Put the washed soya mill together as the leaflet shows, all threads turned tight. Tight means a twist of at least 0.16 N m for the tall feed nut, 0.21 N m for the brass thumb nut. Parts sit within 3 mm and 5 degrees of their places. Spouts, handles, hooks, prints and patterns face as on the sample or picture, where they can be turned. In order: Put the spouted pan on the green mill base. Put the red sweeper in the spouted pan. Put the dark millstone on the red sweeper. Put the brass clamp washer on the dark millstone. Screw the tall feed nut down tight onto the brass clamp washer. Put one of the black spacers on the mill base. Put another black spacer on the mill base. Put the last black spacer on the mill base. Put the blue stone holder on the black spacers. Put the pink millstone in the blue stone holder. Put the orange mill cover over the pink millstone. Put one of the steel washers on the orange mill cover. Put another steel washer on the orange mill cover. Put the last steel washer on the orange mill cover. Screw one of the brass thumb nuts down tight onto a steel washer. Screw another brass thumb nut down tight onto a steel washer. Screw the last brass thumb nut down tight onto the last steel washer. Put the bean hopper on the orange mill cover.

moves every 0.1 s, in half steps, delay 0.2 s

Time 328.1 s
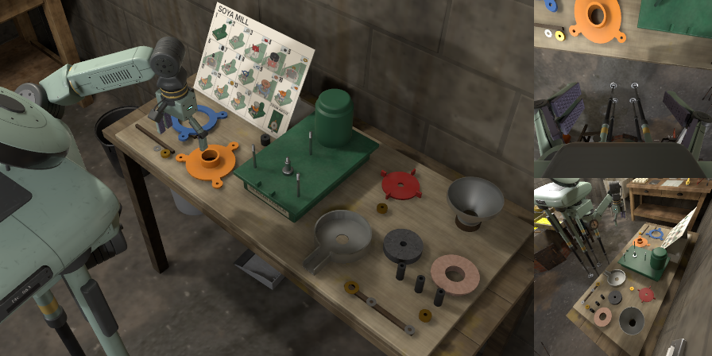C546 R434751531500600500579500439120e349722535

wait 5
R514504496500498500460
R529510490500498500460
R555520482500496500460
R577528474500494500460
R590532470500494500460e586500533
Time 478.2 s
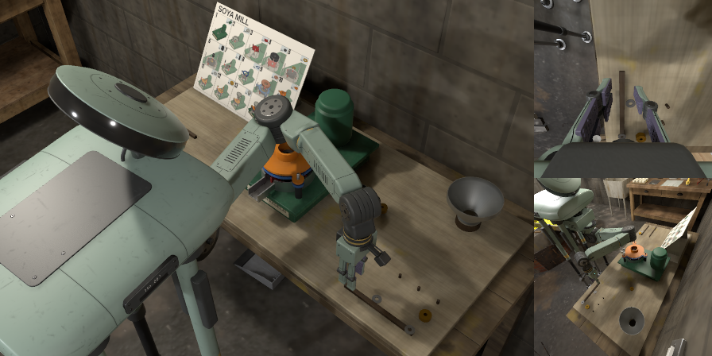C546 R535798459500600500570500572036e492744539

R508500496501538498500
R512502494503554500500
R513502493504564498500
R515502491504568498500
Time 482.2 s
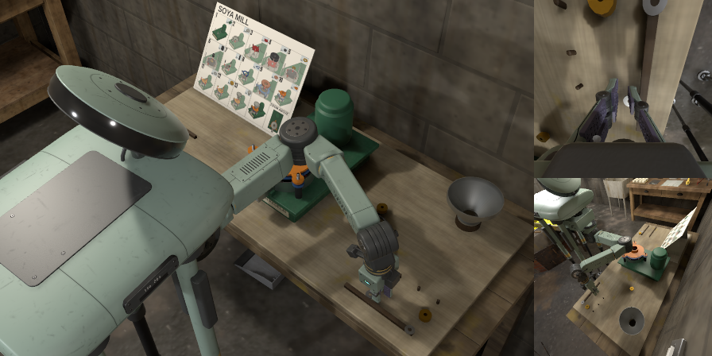C546 R550810455512598512431518430016e506753528

R454502545
R453502547e449508539
R452502548e445512541
R454502545
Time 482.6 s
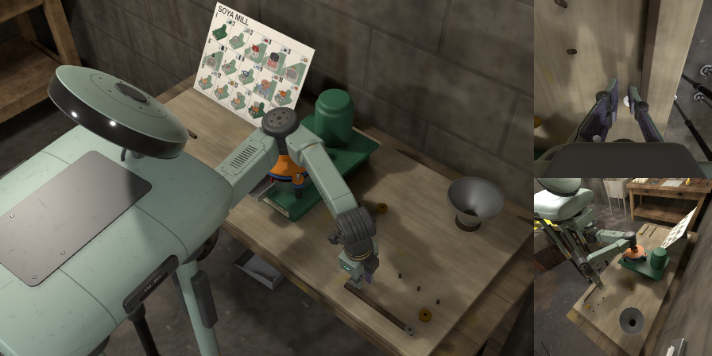C546 R540810465513598512431518429016e495753538

R461502536
R473502525
R486502514
hold
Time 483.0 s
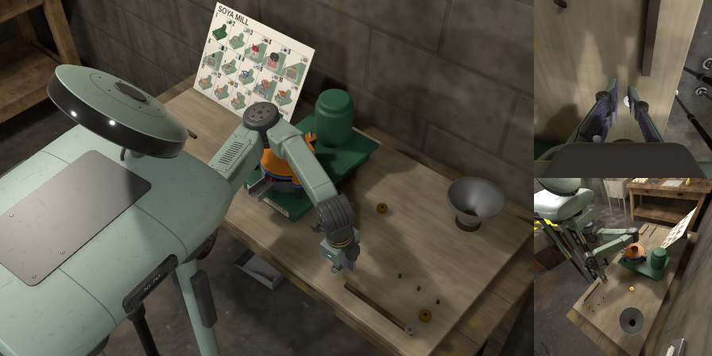C546 R530810473513598512431518429016e483755546

hold
hold
R500488500500498500500
R500476500500492500500
R500474503497480500500
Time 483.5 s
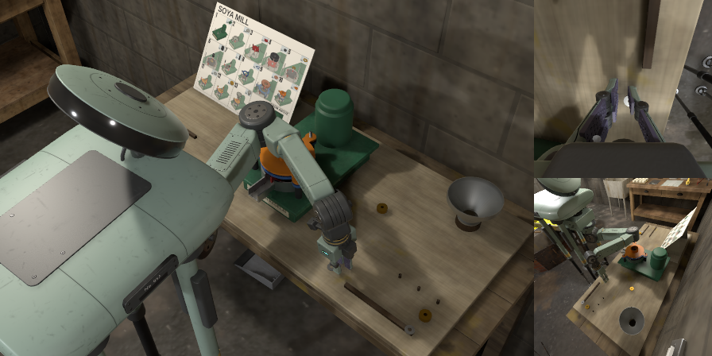C546 R529810475512598512431517429016e481755548

R498480503494468501500
R495488506492452501500
R495492506492442501500
R494494508493436502500
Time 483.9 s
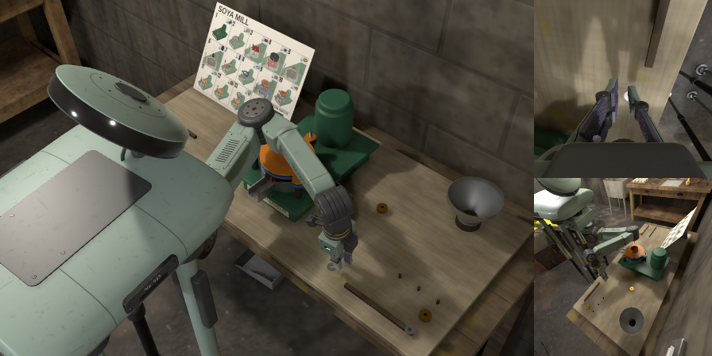C546 R529805475510599512442515420016e480752548

R494494508493432502500
R492494507493432502500
R491494508495432503500
R493494509498432503500
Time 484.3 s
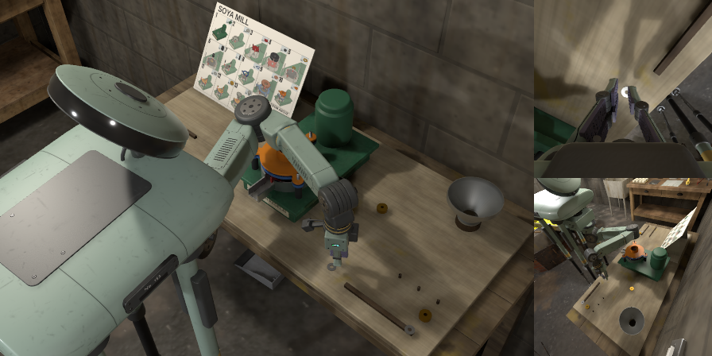C546 R528804477504599509485510402016e478751548

R494494508498434503500
R492494507498434503500
R491494508499432504500
R491494508501432506500
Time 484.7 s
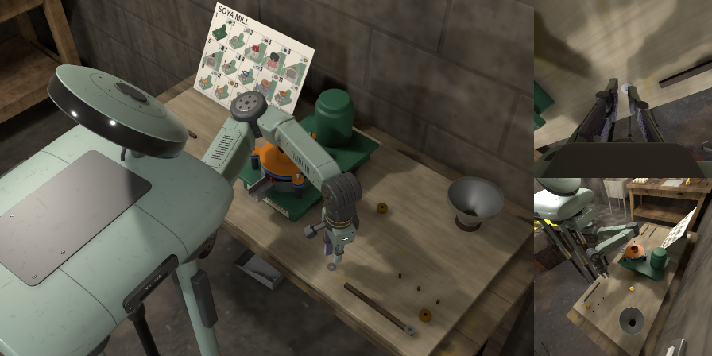C546 R526803478498600507536507407016e476748549

R494494508501434506500
R494496508502434507500
R492496507505434507500
R492494507505434507500
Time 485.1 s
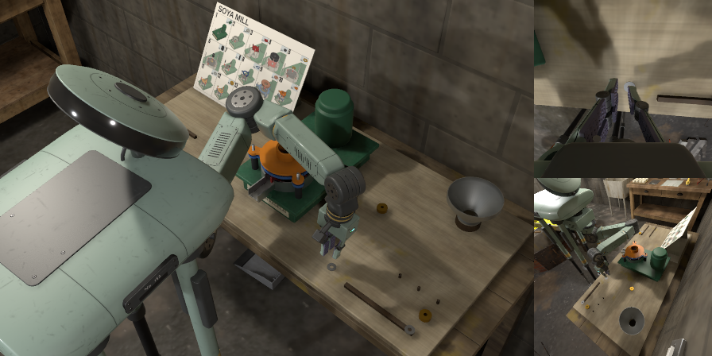C546 R524801480491600504577509437016e473744549

R494494508505438507500
R495502506503452505500
R496510505503464505500
R498518503503480502500
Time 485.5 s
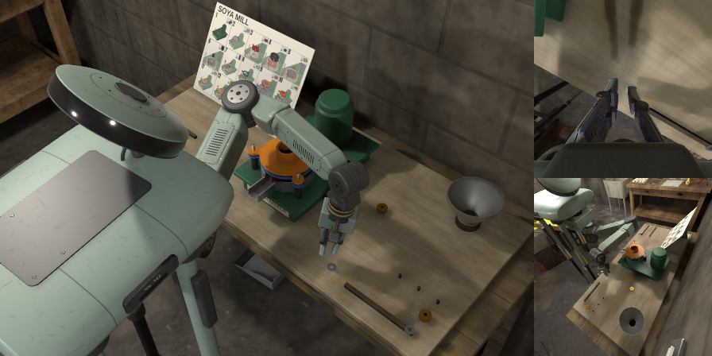C546 R522800482485599501597515481016e471738548

R499522502502492501500
R498516499500498500500
R500506500
hold
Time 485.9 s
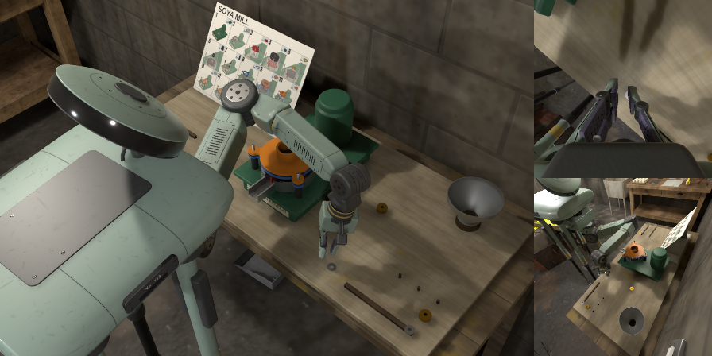C546 R522804483482598500598518499016e471738548

hold
R500512500
R500524500
R498530499
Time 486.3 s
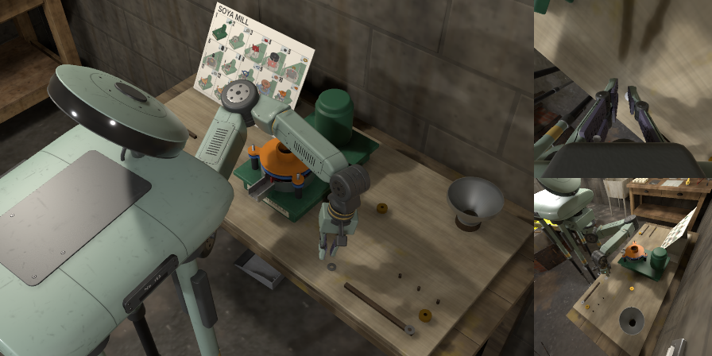C546 R522805483483598500598517499016e471738549

R498526499500502500500
R499516489
R500504477
R498504460
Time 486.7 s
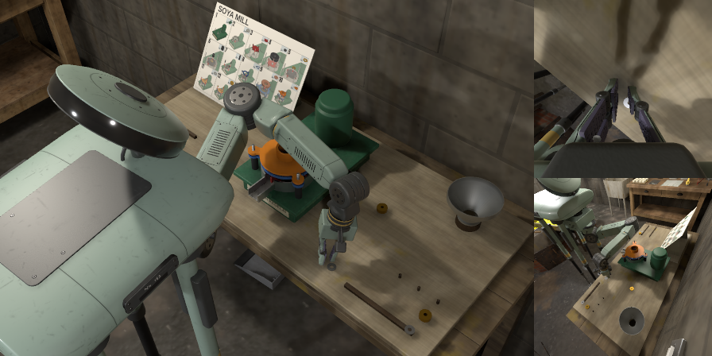C546 R522810482483598501598517499016e472741549

R500502449
R499502440
R499504443
R499502456
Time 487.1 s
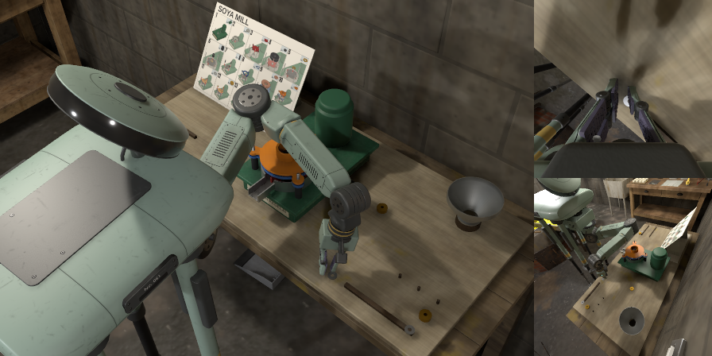C546 R522810473483599501598517499016e478740546

R500502472
R500504484
hold
R500502500
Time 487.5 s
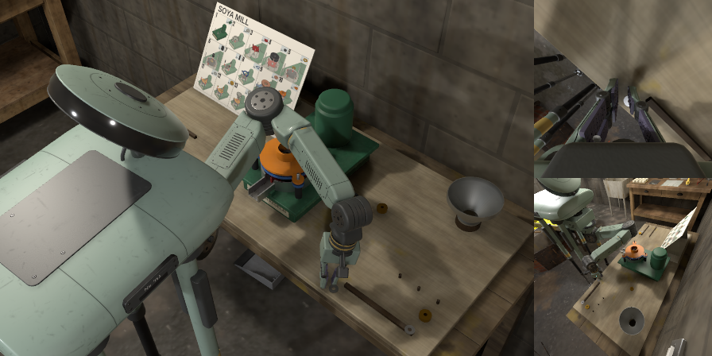C546 R521810465483598501598517498015e486740542

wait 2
R501502493
R499502482
R500502477
R500502477
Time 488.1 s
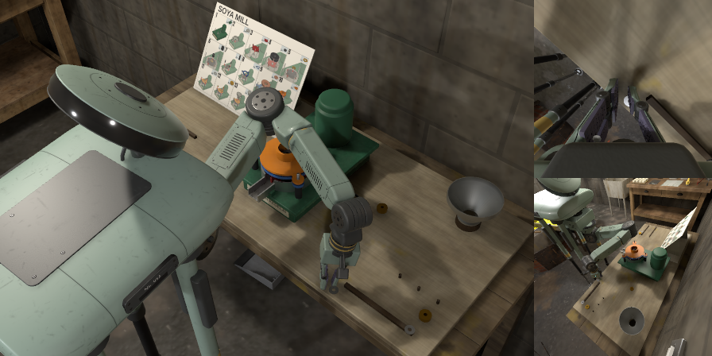C546 R521810464483598500598517499016e487740541

R500502484
hold
hold
hold
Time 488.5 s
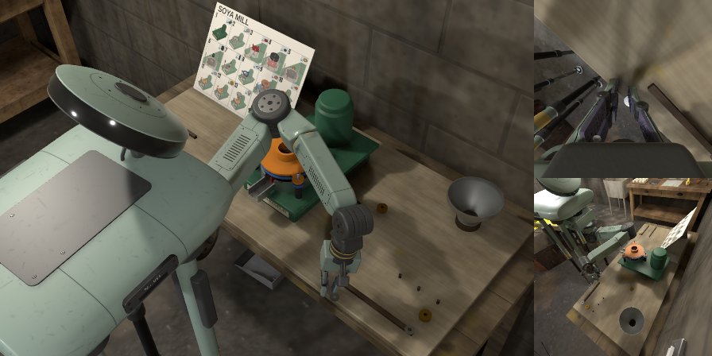C546 R521810459483598501598517498015e491739539

R500490500500498500500
R501478498501496498500
R501466498504490495500
R501464496507480491516
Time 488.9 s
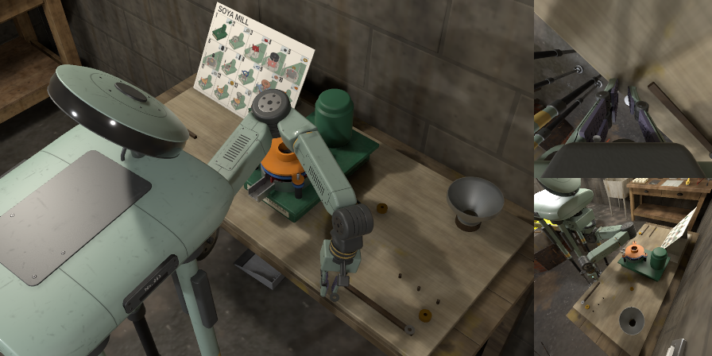C546 R521809459483599500599517499016e490739539

R502476491512466484500e501478488
R501488486516454477500e513494487
R502494484515448471500e521506486
R504494482514448470500e523494480
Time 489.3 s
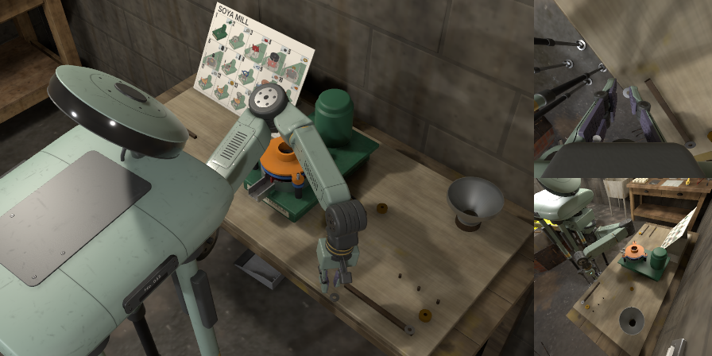C546 R522803457492600505598507520024e490733537

R502496484511446470500e526496477
R502498484508450471500e525490474
R501504488504460475500e520484475
R501512493502474481500e518502484
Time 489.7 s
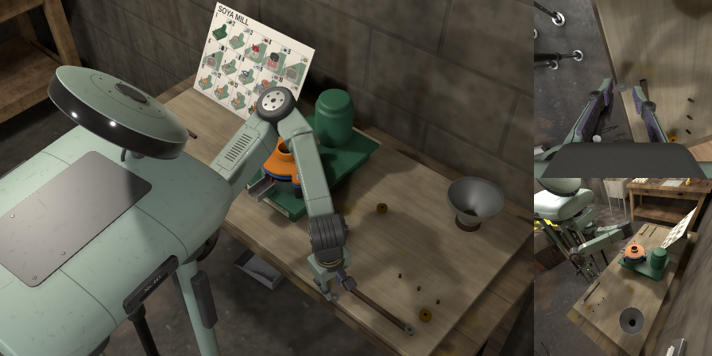C546 R522802454511598515581482556032e495733533

R501520496500486490500e519526495
R500522497e517532498
R498514499e508518499
R500506500500500500500e503508500
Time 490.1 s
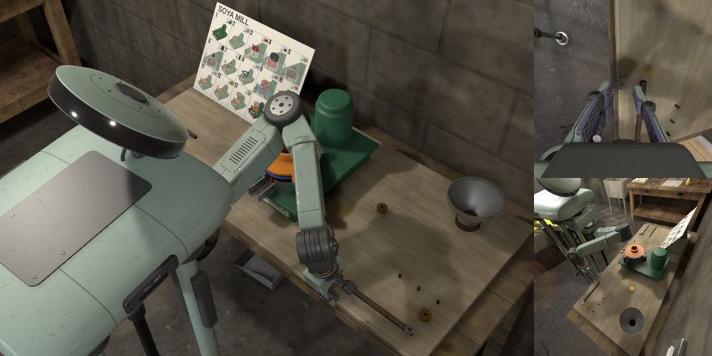C546 R522805452519596519567473569032e499734529

hold
hold
R500512503
R503524505
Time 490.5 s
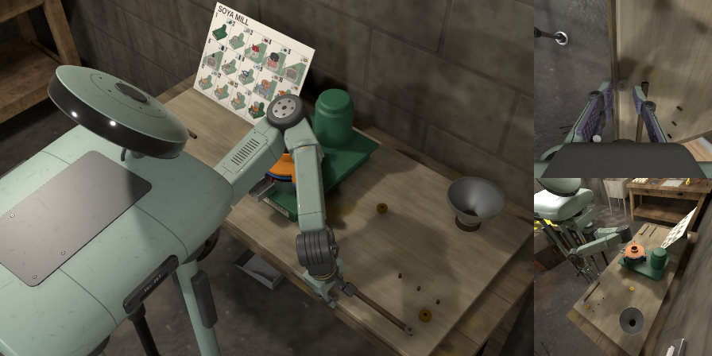C546 R522806452519596520567473569032e500736529

R505528507
R505524504
R503514502
hold
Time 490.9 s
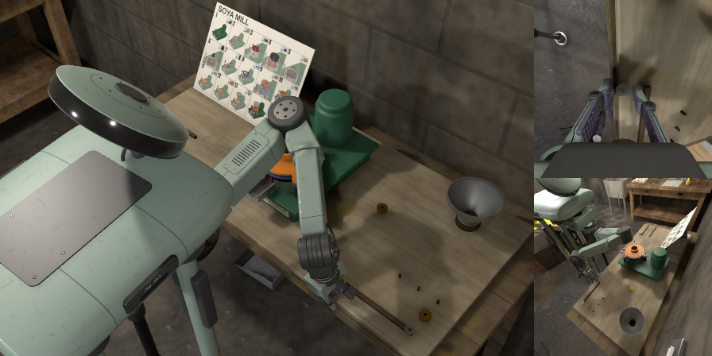C546 R523811453519596520567473569032e500738530

hold
R500500500500500500489
hold
hold
hold
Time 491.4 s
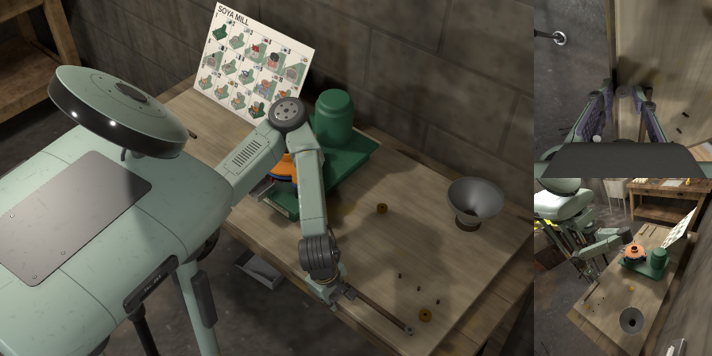C546 R523812453519596519567473569031e501739530

hold
hold
R500488500
R500470503
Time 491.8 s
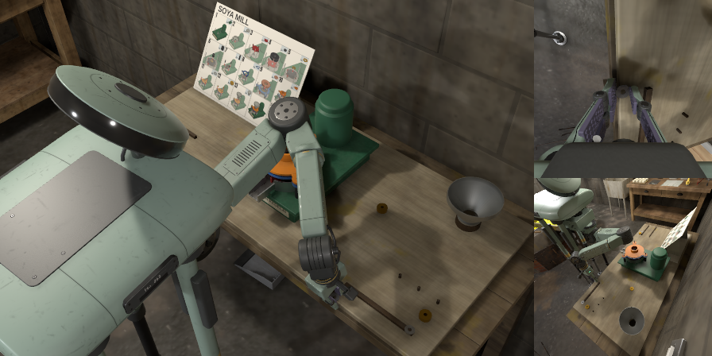C546 R523812453519596520567473569022e501739530

R500448516
R501432534
R501434560
R504442582e414502560
